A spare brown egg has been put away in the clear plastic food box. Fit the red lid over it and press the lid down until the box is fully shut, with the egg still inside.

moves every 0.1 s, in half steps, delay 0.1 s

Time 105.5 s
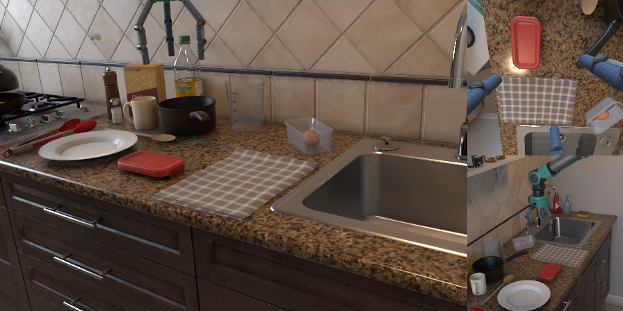C519 R464536543500600500484500599128e393407452

hold
R494514495500502500500
R483540487500506500500
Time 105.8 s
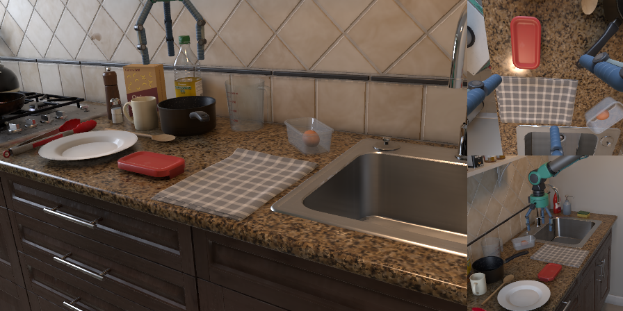C519 R464536543500600500484500599128e393407452

R472568478500512500500
R464588474500516500500
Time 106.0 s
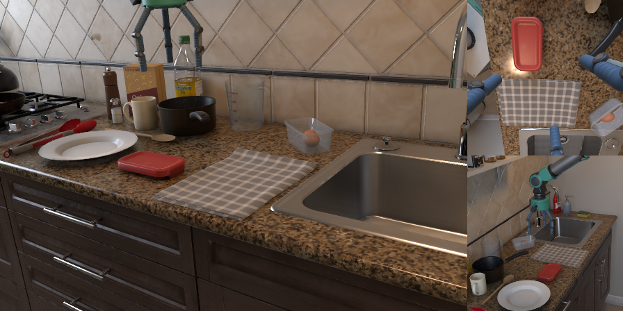C519 R462541541500600500487500599128e392408452

R461600469500518500500
R462604471500520500500
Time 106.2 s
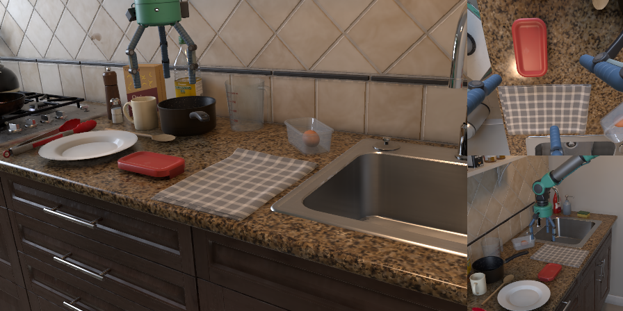C519 R457554537500600500495500600128e392410453

R466602473500520500500
R471600477500518500500
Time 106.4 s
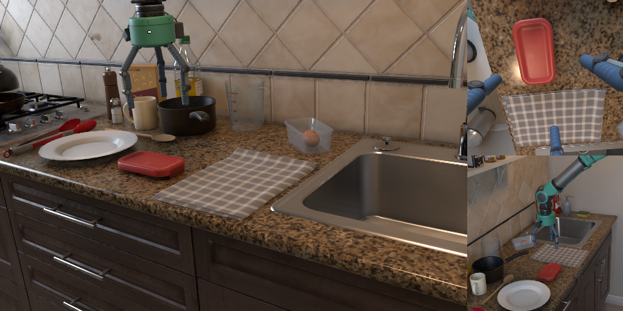C519 R454562535500600500501500600128e393411454

R480584485502514499500
R489562491502508499500
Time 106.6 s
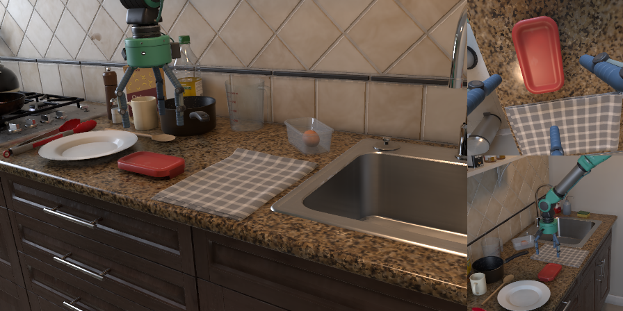C519 R451573533500600499507501600128e394413456

R495536496
R499514498500502500500
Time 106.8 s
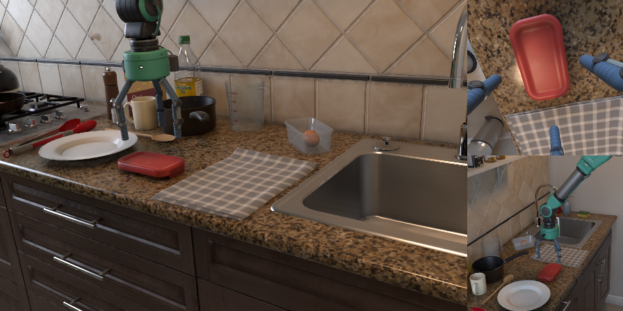C519 R450579532500600500510500600128e396416459

hold
hold
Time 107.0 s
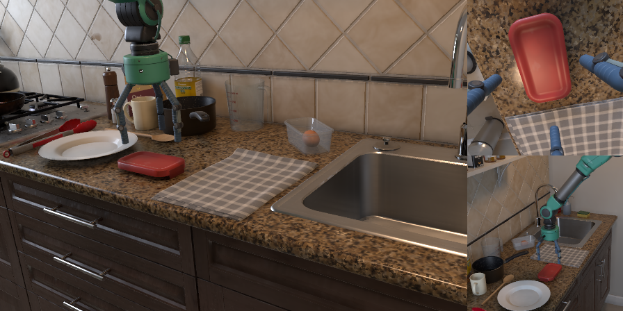C519 R450579532500600500511500599128e396416459

R501504502
R500524503
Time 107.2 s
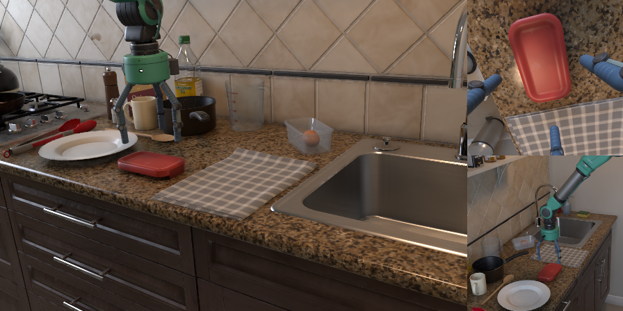C519 R450580532500600500510500599128e396416459

R500546503
R500562500
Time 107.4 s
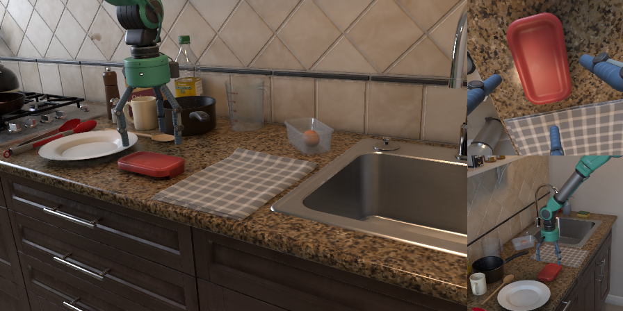C519 R450584533500600500510500599128e398418462

R499564498
R500558500
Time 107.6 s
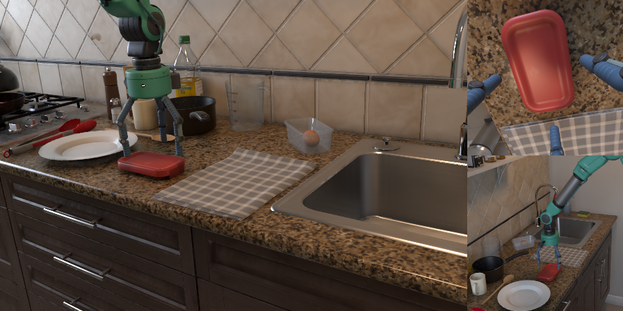C519 R450591532500600499510501599128e400421465

R500546500
R499532498
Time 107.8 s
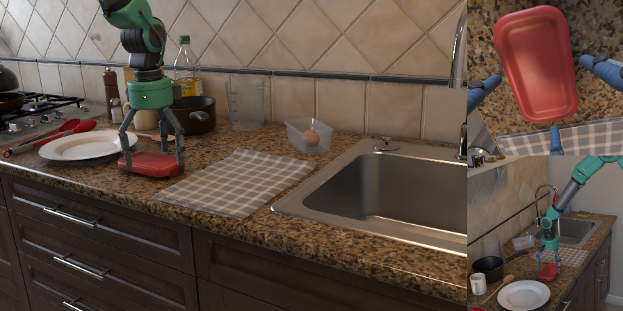C519 R450596533500600499510501599128e401423466

R500518500
R500508500
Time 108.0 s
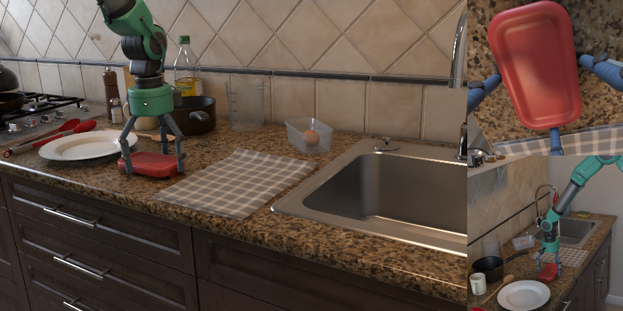C519 R450599532500600500510500599128e402425468

hold
hold
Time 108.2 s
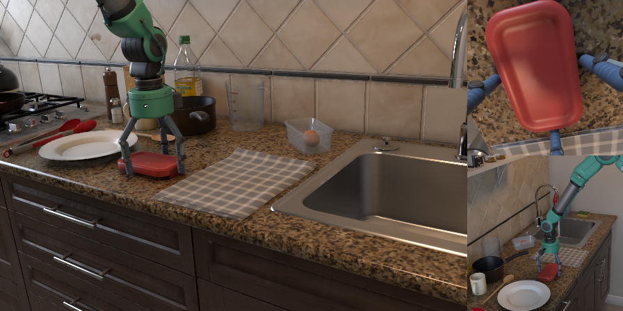C519 R450599532500600500510500599128e403425469

R500498500500500500462
hold
hold
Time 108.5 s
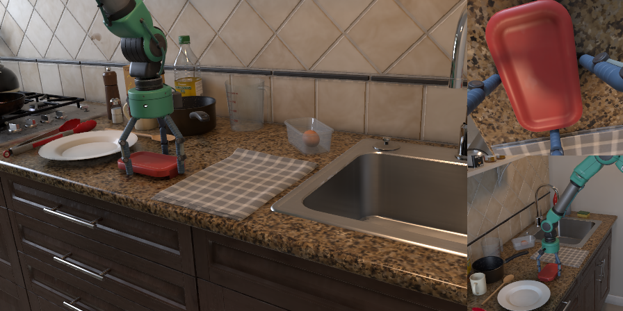C519 R450599533500600500510500599128e403425469

hold
hold
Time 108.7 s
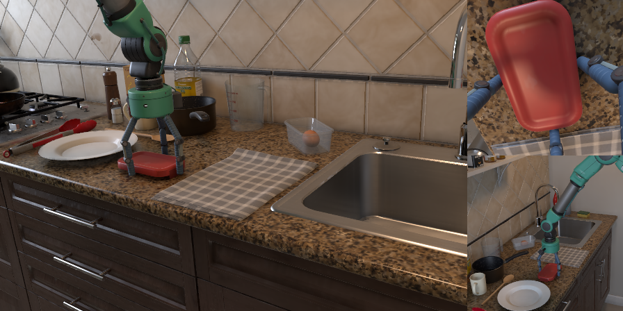C519 R450599533500600500510500599114e403425468

hold
hold
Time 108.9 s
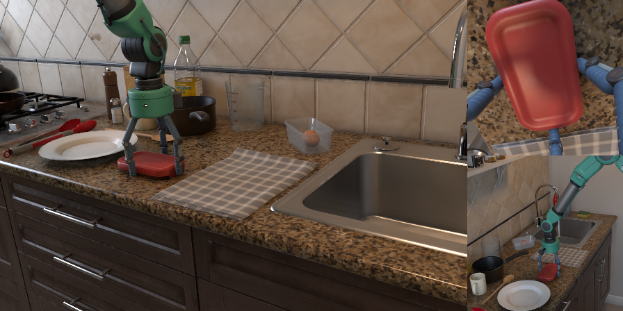C519 R450599533500600500510500599113e403425468

hold
R503470500
R506438501
R511406502501508502500
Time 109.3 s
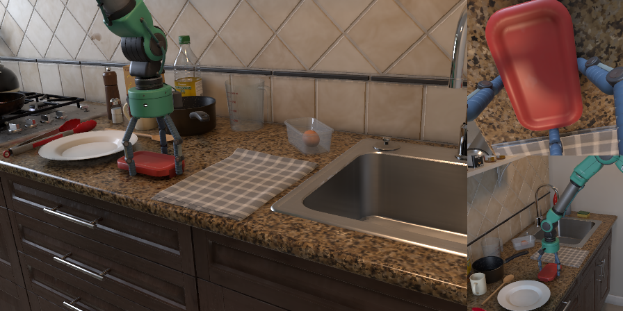C519 R450595533500600500510500599113e401422466

R518396504501518502500
R536394509500524503500
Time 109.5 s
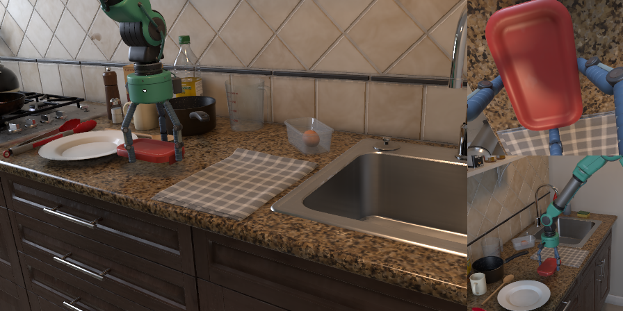C519 R452585533500600501514499599113e398418461

R553402512498526501500
R577428518498526501500
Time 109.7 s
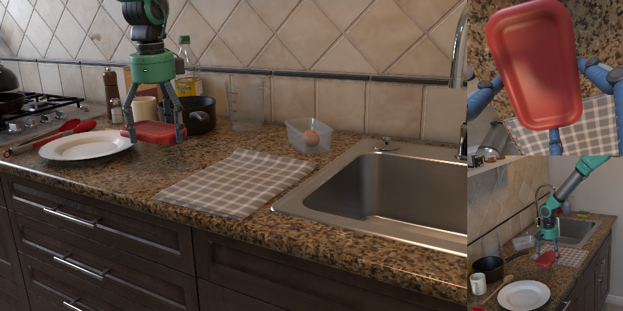C519 R454577533500600501521499598113e397416459

R595452523500528500500
R607478526501530502500
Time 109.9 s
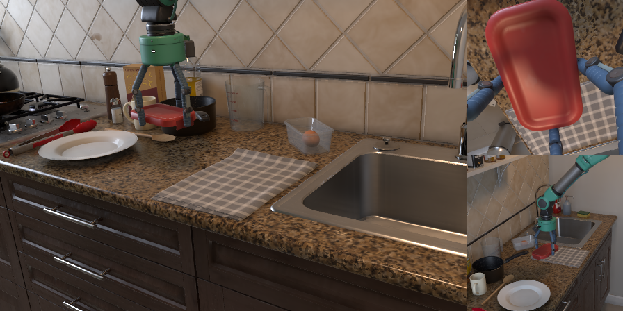C519 R464567536499600501532500595113e402415459

R613492527502530499500
R612502526502530499500
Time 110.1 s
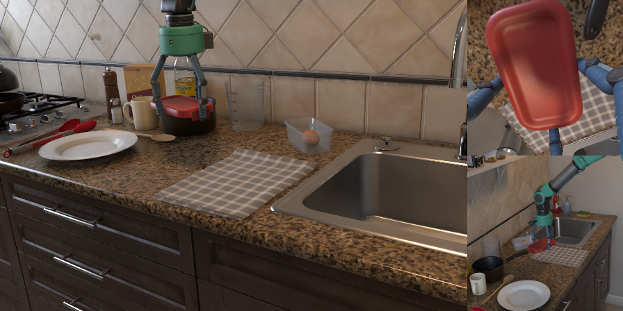C519 R473565538498600501541500591113e405417460

R612508526503530498500
R610516527503528498500
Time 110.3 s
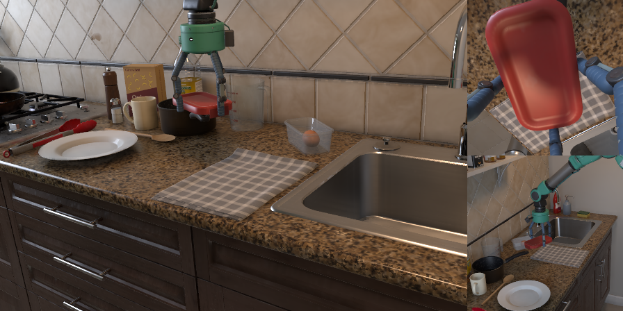C519 R485565541498600501550500586113e412421463

R609524528502526499500
R605534526502526499500
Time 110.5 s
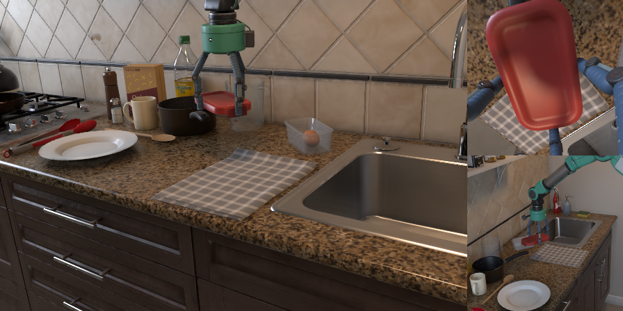C519 R499567544498600502561499579113e423429468

R595542523503522498500
R574536518502516496500
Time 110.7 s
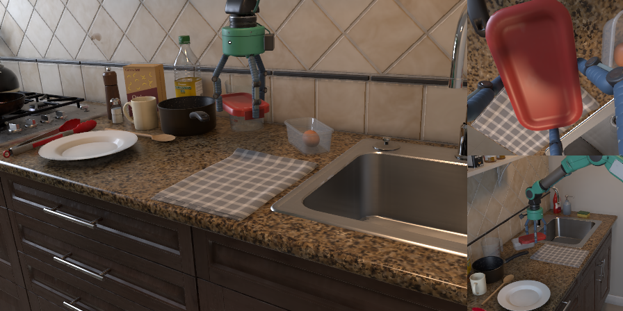C519 R507570546497600502567500575113e427432470

R548526512502510496500
R525514507500506497500
